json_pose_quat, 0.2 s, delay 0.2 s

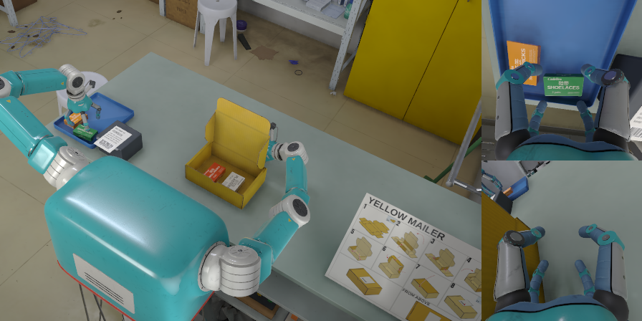R 632 17 853, 9 89 -44, 29 -45 -84, 70, tips 0 -41 123, 42 0 123, 0 42 123, -42 0 123. L 372 576 866, 11 2 -99, 81 -58 7, 78, tips 0 46 123, 46 0 123, 0 -46 123, -46 0 123. Base. Camera -456 -499 2072, 61 30 -73, 53 -85 9
{"right": {"position": [0.632, 0.017, 0.853], "rotation": [0.515, -0.843, -0.103, -0.116], "gripper": 0.070, "thumb": [0.000, -0.041, 0.123], "index": [0.042, 0.000, 0.123], "middle": [0.000, 0.042, 0.123], "ring": [-0.042, 0.000, 0.123]}, "left": {"position": [0.372, 0.576, 0.866], "rotation": [0.014, 0.886, 0.460, 0.053], "gripper": 0.078, "thumb": [0.000, 0.046, 0.123], "index": [0.046, 0.000, 0.123], "middle": [0.000, -0.046, 0.123], "ring": [-0.046, 0.000, 0.123]}, "base": [0.000, 0.000, 0.000]}

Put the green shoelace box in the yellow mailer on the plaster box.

{"right": {"gripper": 0.069}, "left": {"position": [0.369, 0.575, 0.865], "rotation": [0.001, 0.888, 0.461, 0.005], "gripper": 0.080, "index": [0.047, 0.000, 0.123], "middle": [0.000, -0.047, 0.123], "ring": [-0.047, 0.000, 0.123]}}
